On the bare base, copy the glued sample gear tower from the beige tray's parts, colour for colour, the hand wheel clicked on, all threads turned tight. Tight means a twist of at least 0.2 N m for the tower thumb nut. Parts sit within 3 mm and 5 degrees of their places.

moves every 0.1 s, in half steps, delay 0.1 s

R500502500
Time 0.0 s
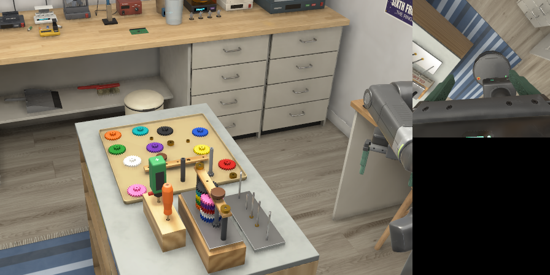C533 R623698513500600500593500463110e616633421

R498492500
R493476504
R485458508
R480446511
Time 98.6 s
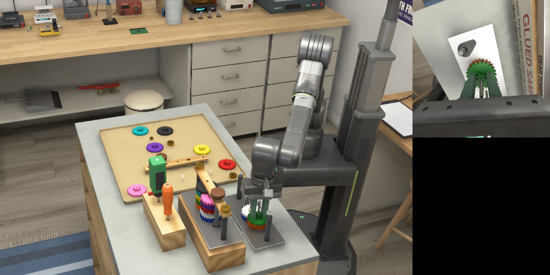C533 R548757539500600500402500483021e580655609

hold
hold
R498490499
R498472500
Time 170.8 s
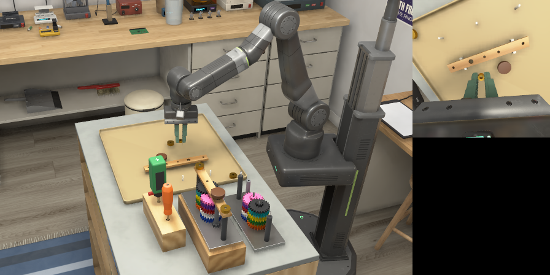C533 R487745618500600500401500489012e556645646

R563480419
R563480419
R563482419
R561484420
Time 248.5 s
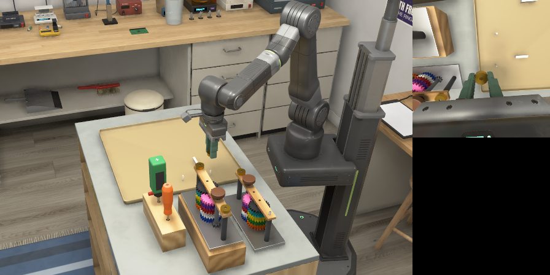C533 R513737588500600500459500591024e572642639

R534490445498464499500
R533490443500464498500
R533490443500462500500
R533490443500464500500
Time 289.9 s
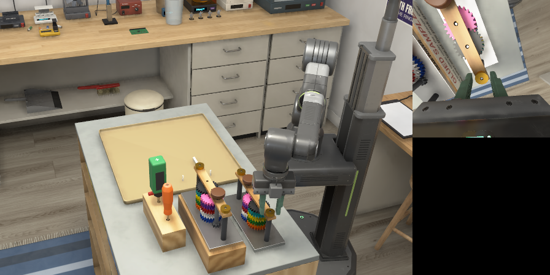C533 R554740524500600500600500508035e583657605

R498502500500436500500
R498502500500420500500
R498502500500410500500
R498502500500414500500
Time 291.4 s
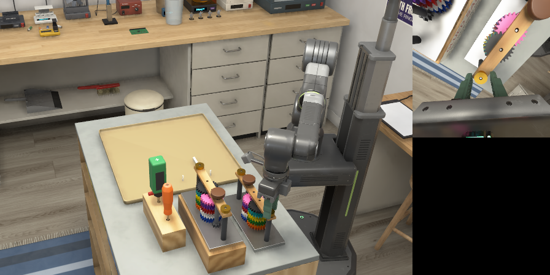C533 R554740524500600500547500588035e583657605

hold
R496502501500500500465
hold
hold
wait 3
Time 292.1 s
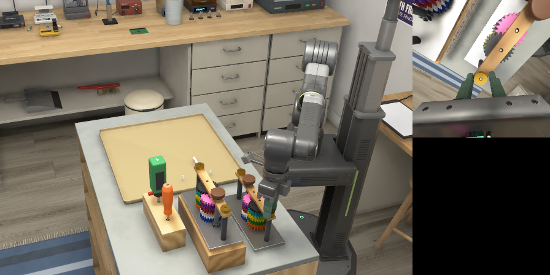C533 R554741524500600500547500588026e583657605

hold
hold
R498502500500512500500
R498502500500530500500
R498502500502544500500
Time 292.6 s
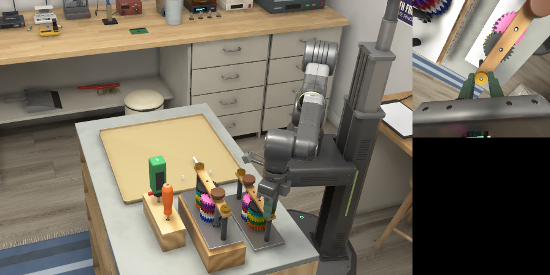C533 R554741524500600500553500585026e583657605

R498502500502550500500
R498502500500538500500
R498502500500516500500
hold
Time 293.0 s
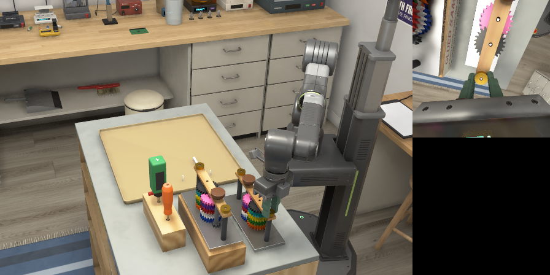C533 R554741524500600500575500566024e583657605

hold
R498502500500522500500
R498502500500542500500
R498502500500548500500
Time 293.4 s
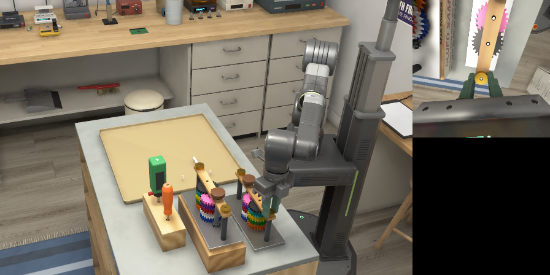C533 R554741524500600500582500557024e583657605

R498502500500546500500
R498502500500532500500
hold
hold
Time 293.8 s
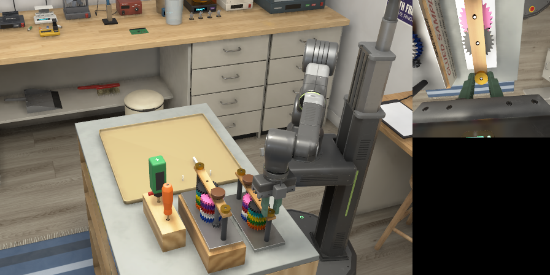C533 R554741524500600500594500535025e583657605

R496502501500524498500
R496502501500544498500
R498500500500550500500
R498500500500546500500
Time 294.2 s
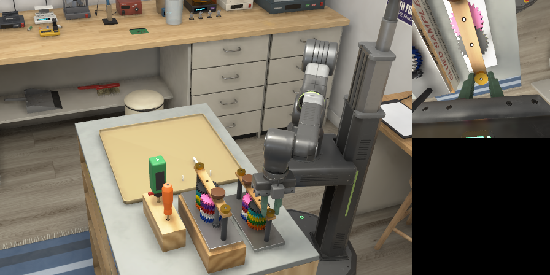C533 R554741524500600500599500515026e583657605

R498500500500530500500
hold
hold
R496502501500500500514
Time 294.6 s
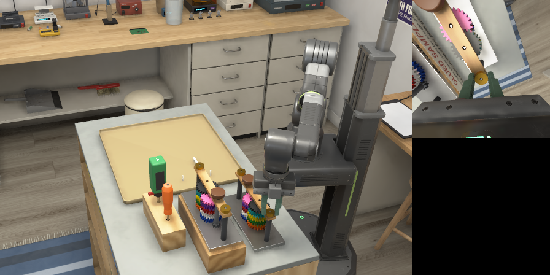C533 R554741524500600500600500497026e583657605

hold
hold
hold
R498498500
R498484500
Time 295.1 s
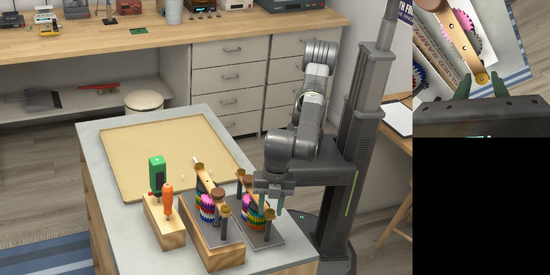C533 R554741524500600500600500497040e583657605

R499468502
R503448514
R506432525
R510420535
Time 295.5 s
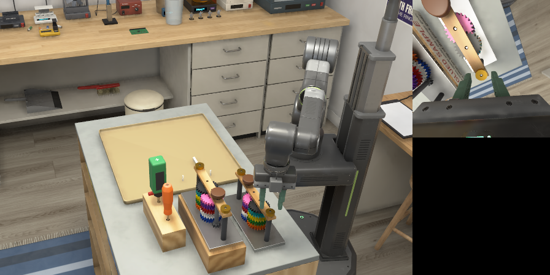C533 R554734526500600500600500497040e584655608

R511418538
R509422539
R509432537
R507452529
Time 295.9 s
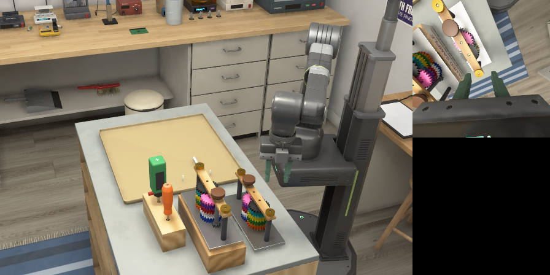C533 R557716534500600500600500497040e587648618

R505474521
R500492510
R499498502
R498502500
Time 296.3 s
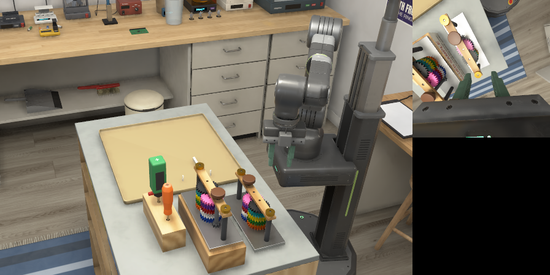C533 R559708538500600500600500497040e588645623

hold
hold
hold
hold
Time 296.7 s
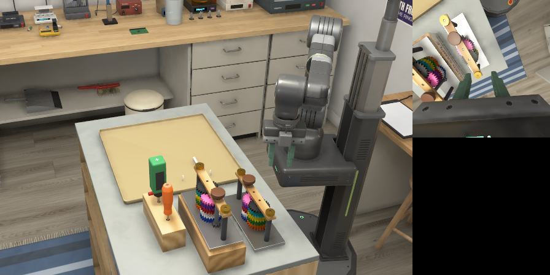C533 R559708539500600500600500497040e588645623

hold
hold
hold
hold
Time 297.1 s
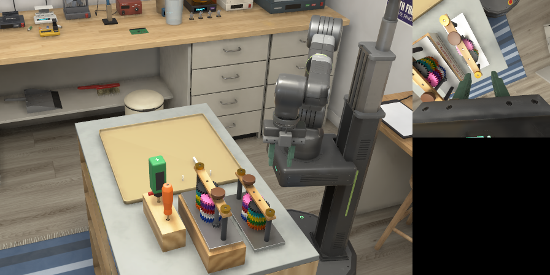C533 R559708539500600500600500497040e588645623

done
